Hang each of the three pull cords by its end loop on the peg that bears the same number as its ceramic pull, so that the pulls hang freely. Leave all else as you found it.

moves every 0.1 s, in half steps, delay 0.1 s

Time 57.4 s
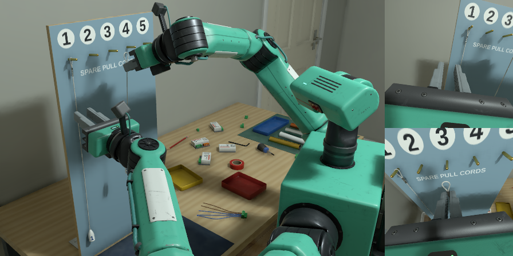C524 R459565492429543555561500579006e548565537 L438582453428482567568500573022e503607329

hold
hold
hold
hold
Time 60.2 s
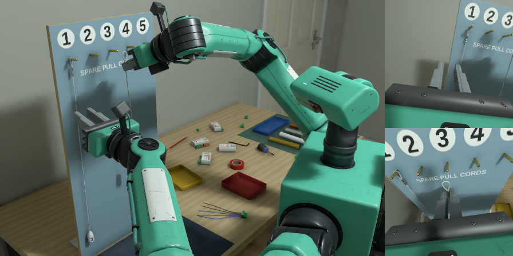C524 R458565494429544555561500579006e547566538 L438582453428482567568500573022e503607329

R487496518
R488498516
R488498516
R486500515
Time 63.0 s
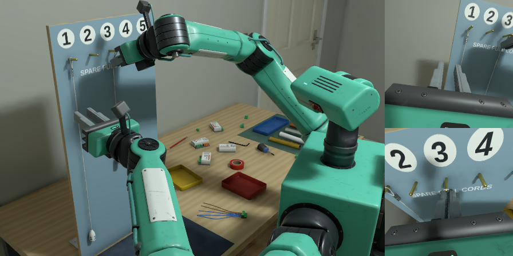C524 R449565501429543555561500579006e545568540 L438582453428482567568500573022e503607329

hold
hold
hold
hold
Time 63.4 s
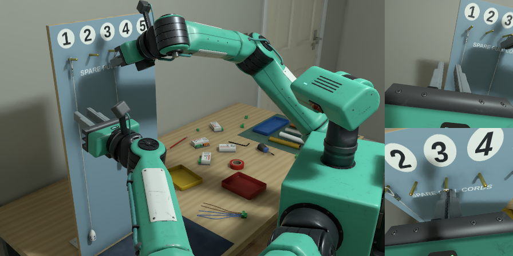C524 R449565501429543556561500579006e545568540 L438582453428482567568500573022e503607329

hold
hold
hold
hold
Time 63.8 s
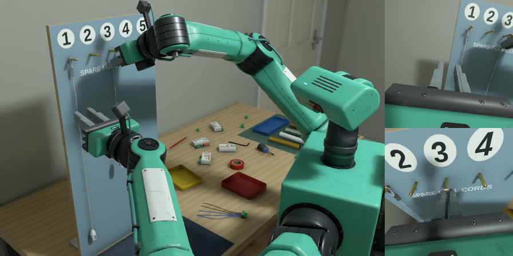C524 R449565501429543555561500579006e545568540 L438582453428482567568500573022e503607329

hold
hold
hold
hold
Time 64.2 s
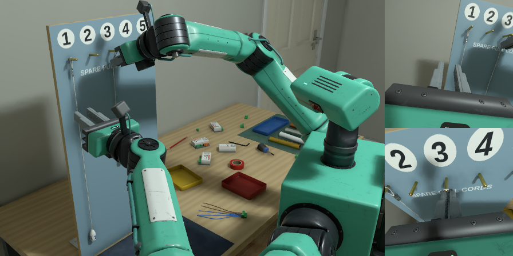C524 R449565501429543555561500579006e545568540 L438582453428482567568500573022e503607329

hold
hold
hold
hold
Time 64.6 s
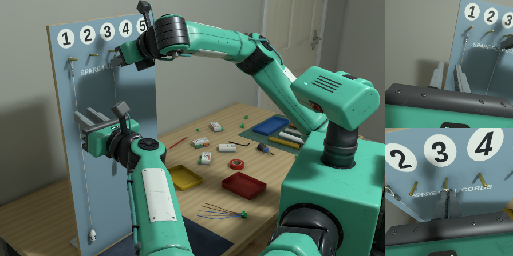C524 R449565501429543555561500579006e545568540 L438582453428482567568500573022e503607329

hold
hold
hold
hold
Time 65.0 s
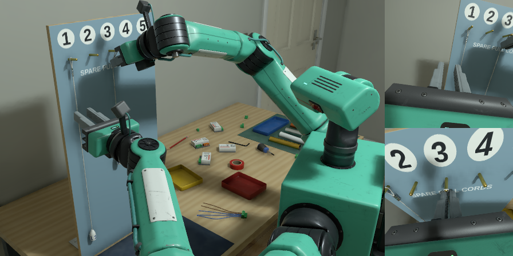C524 R449565501429543555561500579006e545568540 L438582453428482567568500573022e503607329

hold
hold
hold
hold
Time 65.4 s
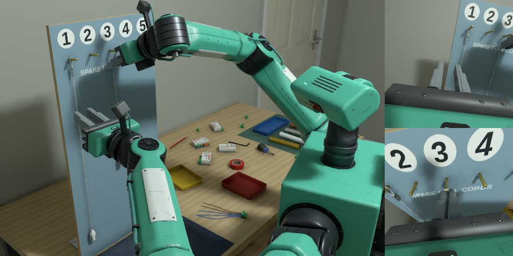C524 R449565501429543555561500579006e545568540 L438582453428482567568500573022e503607329

hold
hold
hold
hold
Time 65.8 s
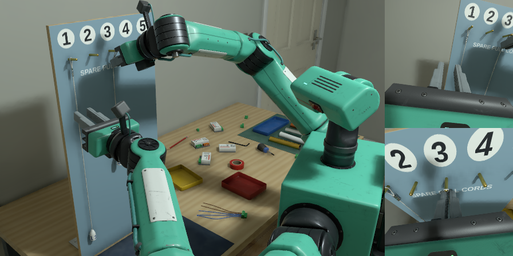C524 R449565501429543555561500579006e545568540 L438582453428482567568500573022e503607329

hold
hold
hold
hold
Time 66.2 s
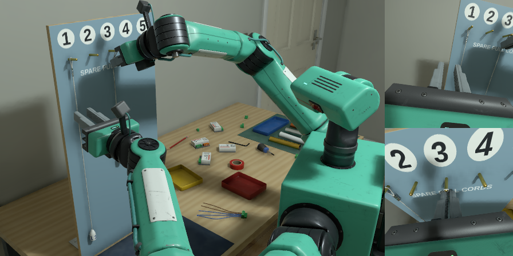C524 R449565501429543555561500579006e545568540 L438582453428482567568500573022e503607329

hold
hold
hold
hold
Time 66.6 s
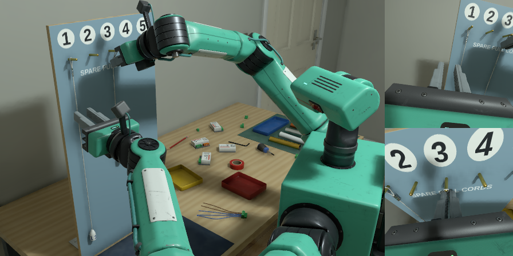C524 R449565501429543556561500579006e545568540 L438582453428482567568500573022e503607329

hold
hold
hold
hold
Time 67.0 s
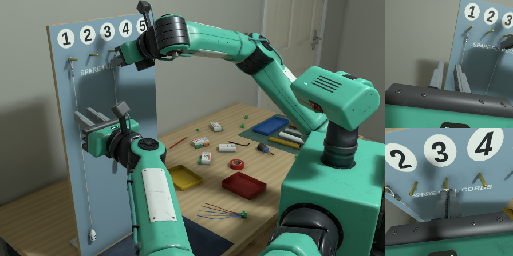C524 R449565501429543555561500579006e545568540 L438582453428482567568500573022e503607329

R500500503
R499498504
R498498506
R497498508
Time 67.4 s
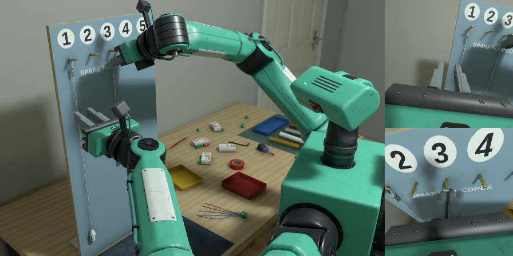C524 R449564501429543555561500579006e545568540 L438582453428482567568500573022e503607329

R494500508
R494502508
hold
hold
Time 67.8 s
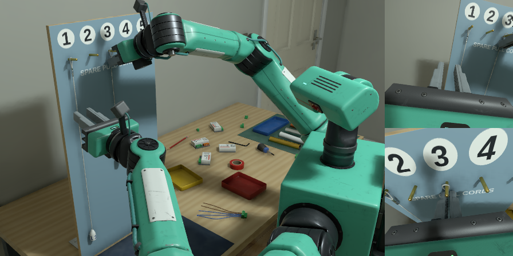C524 R447565503429544555561500579006e544569540 L438582453428482567568500573022e503607329

hold
hold
R503498502
hold
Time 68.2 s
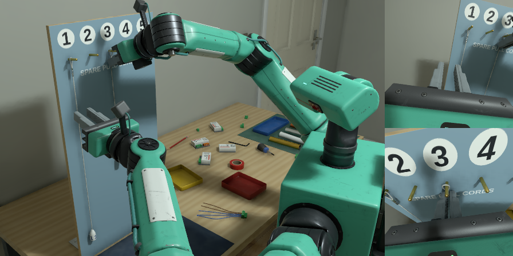C524 R448565503429543555561500579006e545569540 L438582453428482567568500573022e503607329

hold
R505498504
hold
hold
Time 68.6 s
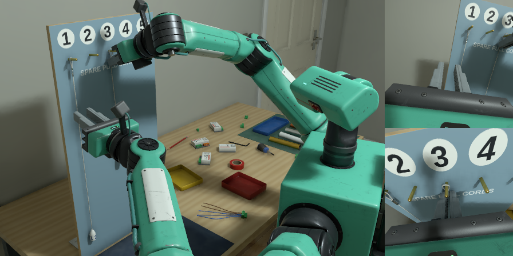C524 R448565503429543555561500579006e545569540 L438582453428482567568500573022e503607329

hold
hold
hold
R504498501
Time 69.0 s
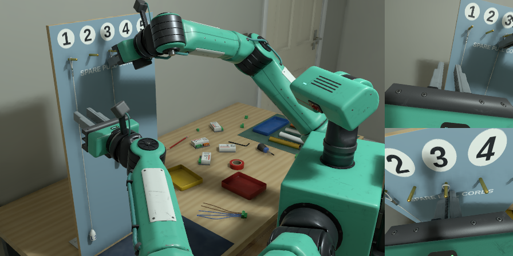C524 R448565503429543555561500579006e545569540 L438582453428482567568500573022e503607329

hold
hold
hold
hold
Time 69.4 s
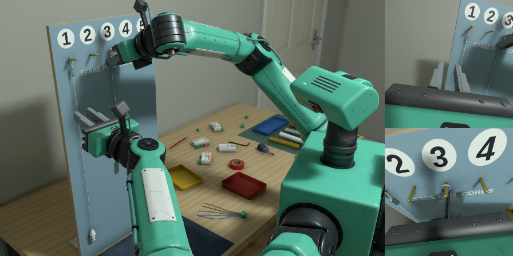C524 R448565503429543555561500579006e545569540 L438582453428482567568500573022e503607329

hold
hold
hold
hold
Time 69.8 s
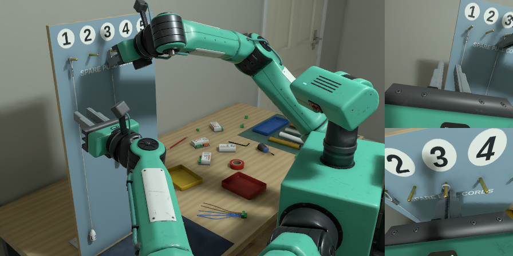C524 R448565503429543555561500579006e545569540 L438582453428482567568500573022e503607329

hold
hold
hold
hold
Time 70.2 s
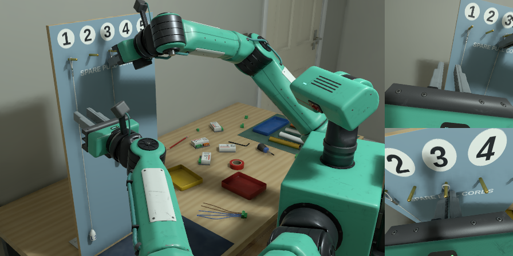C524 R448565503429543555561500579006e545569540 L438582453428482567568500573022e503607329

hold
hold
hold
hold
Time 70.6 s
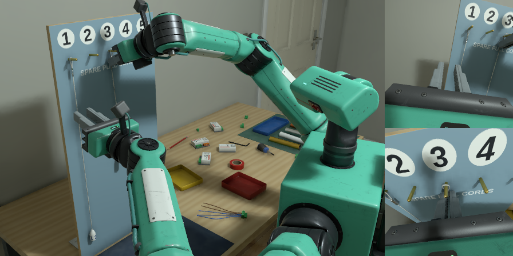C524 R448565503429543555561500579006e545569540 L438582453428482567568500573022e503607329

hold
hold
hold
hold
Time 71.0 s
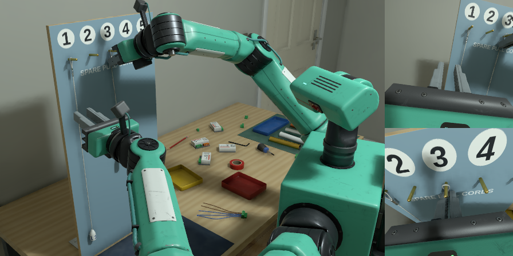C524 R448565503429543555561500579006e545569540 L438582453428482567568500573022e503607329

hold
hold
hold
hold
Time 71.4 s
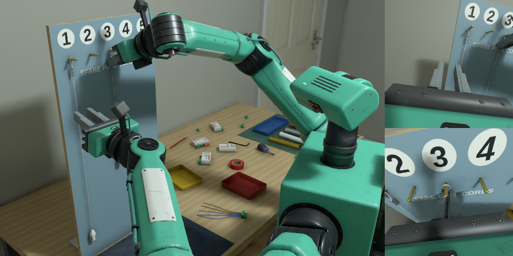C524 R448565503429543555561500579006e545569540 L438582453428482567568500573022e503607329

hold
hold
hold
hold
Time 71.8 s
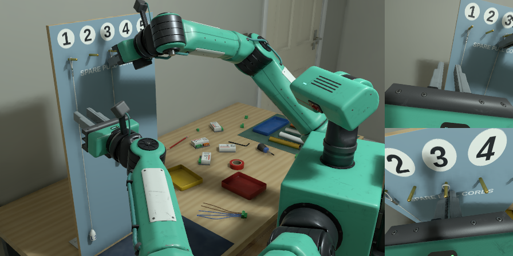C524 R448565503429543555561500579006e545569540 L438582453428482567568500573022e503607329

hold
hold
R504502501
R504504501500500500516
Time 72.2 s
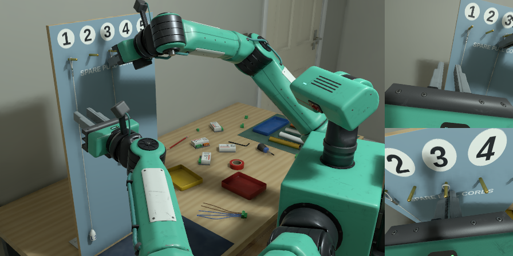C524 R448565503429543555561500579006e545569541 L438582453428482567568500573022e503607329

hold
hold
hold
hold
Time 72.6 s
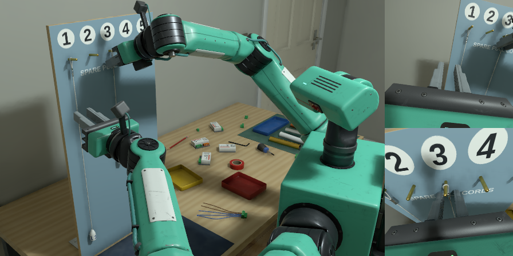C524 R448565503429543555561500579022e545569541 L438582453428482567568500573022e503607329

hold
R523502492497502500500
R547508487493504502500
R572524501483512502500
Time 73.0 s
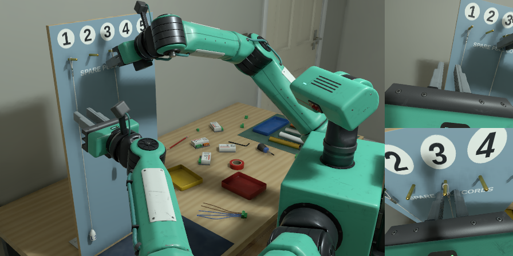C524 R450566502429544555562501578022e546568542 L438582453428482567568500573022e503607329

R585544523474518501500e538482546
R582558544470522500500e560470550
R574560558468524499500e569468551
R567564564467524498500e552492561
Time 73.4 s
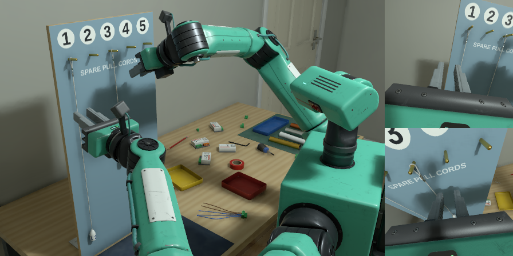C524 R466576507436553555571515568022e557563553 L438582453428482567568500573022e503607329

R559566568466524499500e532514574
R551570573468526499500
R548572576468526499500
R547574575470526500500
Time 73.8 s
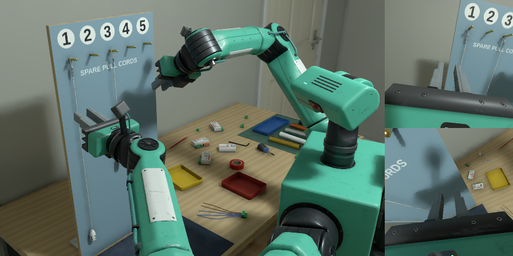C524 R477590522445566552582529549022e564568570 L438582453428482567568500573022e503607329

R542576574470526500500
R537578575470526500500
R533580577471526499500
R528580576471528499500
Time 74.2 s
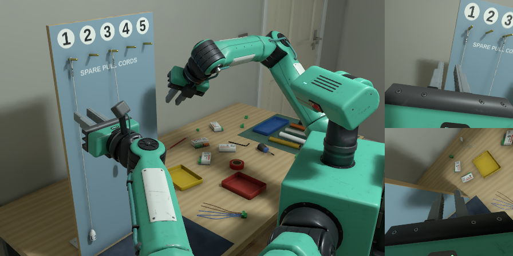C524 R485607538454576545589538525022e570579586 L438582453428482567568500573022e503607328

R524582575473528500500e530554560
R518582573473528500500e531554555
R515580571473528500500
R509578572473530500500
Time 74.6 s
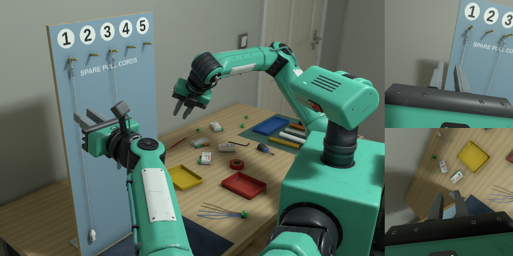C524 R489625554463585537591541499022e577591599 L438582453428482567568500573022e503607328

R505576571474530501500
R499574569474530501500
R494572568474530501500
R490570567476530502500
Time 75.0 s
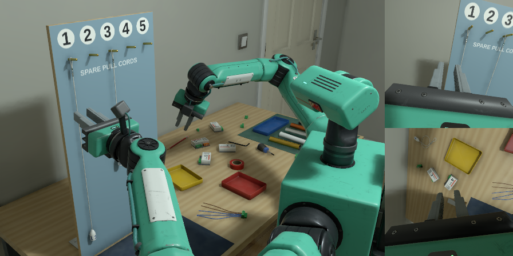C524 R489642569470591527588538471022e582603607 L438582453428482567568500573022e503607328

R487568565478530503500e519542521
R482564564476530505500
R480560565476530505500
R475558564476530505500
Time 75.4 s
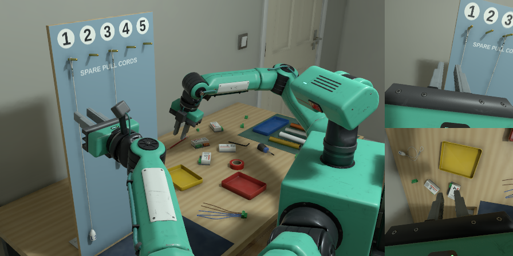C524 R485656583473595517578532446022e586613611 L438582453428482567568500573022e503607328

R471556563478532506500
R468552561480532507500
R466550559478532509500
R465550561478532509500
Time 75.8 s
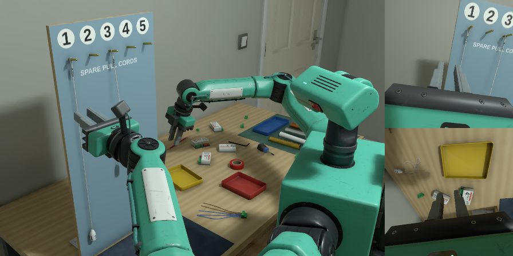C524 R478668596472596507561524425022e585621613 L438582453428482567568500573022e503607328

R463550560480532510500
R460548557482532511500
R459544559482532511500
R457544558482532511500e472526494
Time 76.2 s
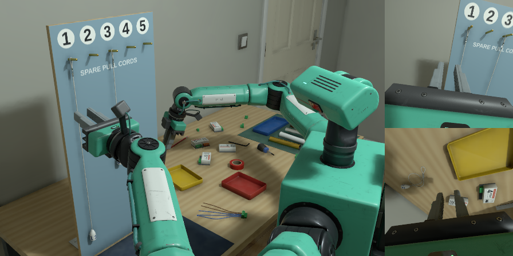C524 R470679609466594500540515410022e581628613 L438582453428482567568500573022e503607328

R456546557483532512500
R453548557484532515500
R454550555484532515500
R465546544489526512500
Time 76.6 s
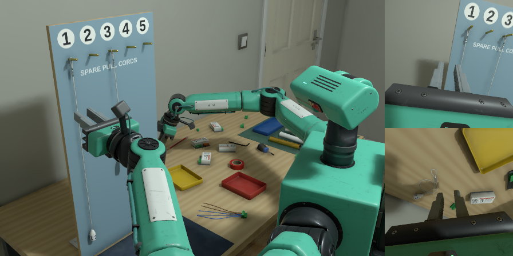C524 R460690622457590497517504401022e575635612 L438582453428482567568500573022e503607328

R477538528494518508500
R488518513496508505500
R496504502
hold
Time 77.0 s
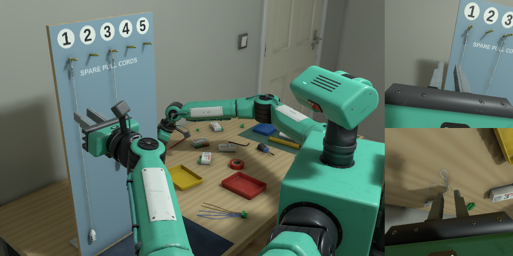C524 R455697628453588497506499400022e572639611 L438582454428482567568500573022e503607328

R502498497502500501500
hold
hold
hold
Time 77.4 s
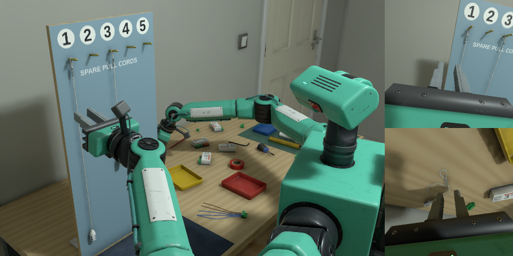C524 R455697627453588497506500400022e573639611 L438582453428482567568500573022e503607328

hold
R500496497
hold
hold
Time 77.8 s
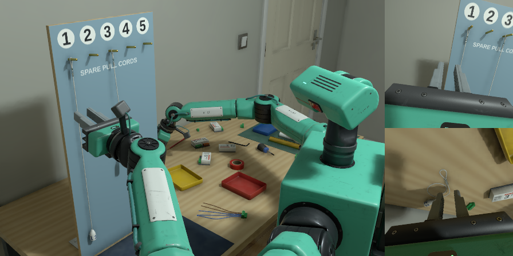C524 R455697627453588497506500400022e573639611 L438582453428482567568500573022e503607328

hold
hold
hold
hold
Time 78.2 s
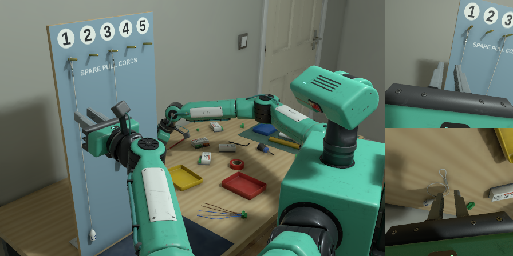C524 R455697627453588497506500400022e573639611 L438582453428482567568500573022e503607328

hold
hold
hold
hold
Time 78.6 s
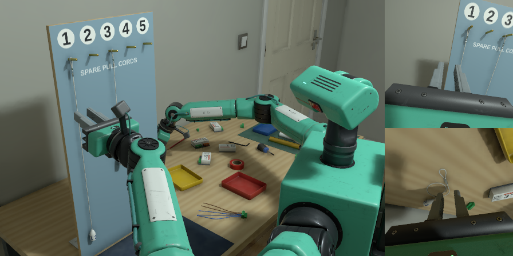C524 R455697627453588497506500400022e573639611 L438582453428482567568500573022e503607328

hold
hold
hold
hold
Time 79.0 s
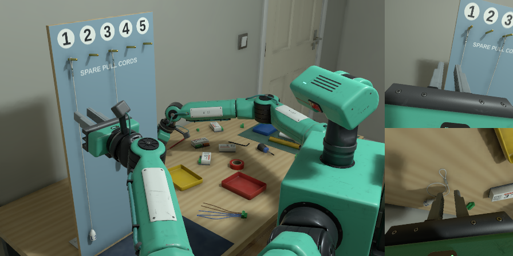C524 R455697627453588497506500400022e573639611 L438582453428482567568500573022e503607328

hold
hold
hold
hold
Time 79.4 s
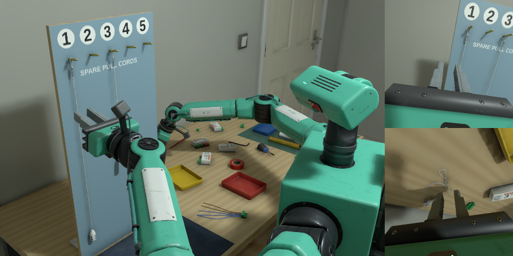C524 R455697627453588497506500400022e573639611 L438582453428482567568500573022e503607328

hold
hold
hold
hold
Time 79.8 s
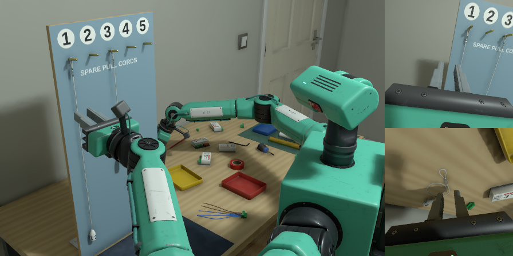C524 R455697627453588497506500400022e573639611 L438582453428482567568500573022e503607328

hold
hold
hold
hold
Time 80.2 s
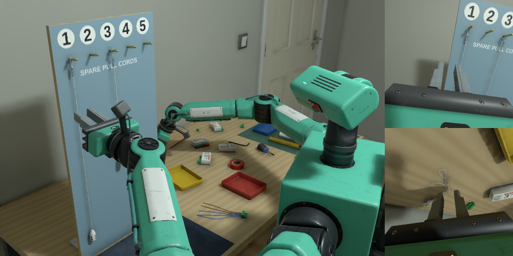C524 R455697627453588497506500400022e573639611 L438582453428482567568500573022e503607328

hold
hold
hold
hold
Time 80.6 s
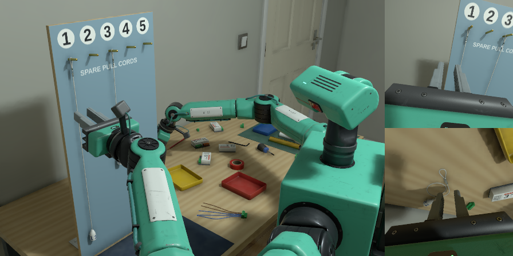C524 R455697627453588497506500400022e573639611 L438582453428482567568500573022e503607328

hold
hold
hold
hold
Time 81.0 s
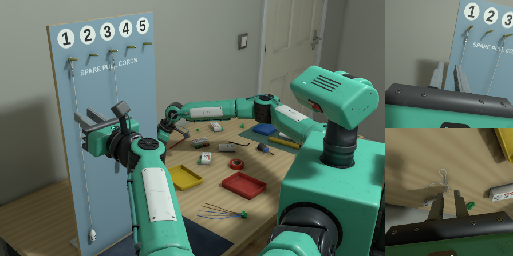C524 R455697627453588497506500400022e573639611 L438582453428482567568500573022e503607328

hold
hold
hold
hold
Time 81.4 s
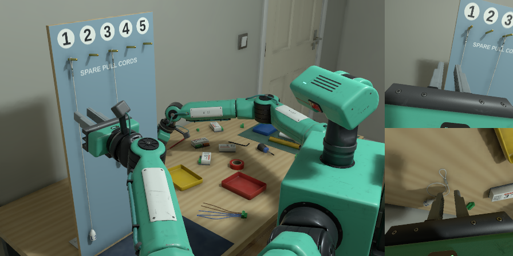C524 R455697627453588497506500400022e573639611 L438582453428482567568500573022e503607328

hold
hold
hold
hold
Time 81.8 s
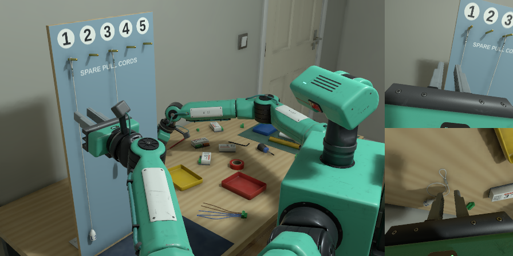C524 R455697627453588497506500400022e573639611 L438582453428482567568500573022e503607328

hold
hold
hold
hold
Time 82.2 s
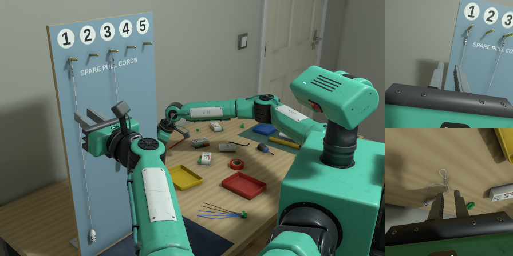C524 R455697627453588497506500400022e573639611 L438582453428482567568500573022e503607328

hold
hold
hold
hold
